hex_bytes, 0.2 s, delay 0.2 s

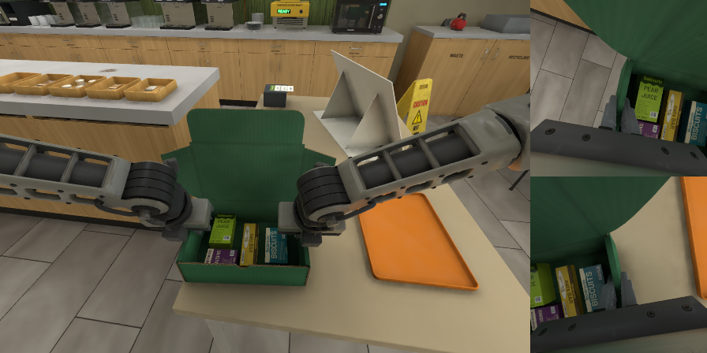R 80 406 297, 1 92 38, 100 0 -3, 9. L -155 406 307, 1 93 37, 100 0 -3, 9. Base. Head 0 40. Camera 1241, 0 64 77, 100 0 0

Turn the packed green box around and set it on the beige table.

91786A5BD8047F67ECFFF90286B5BD80E8017E0FFB800800800800800
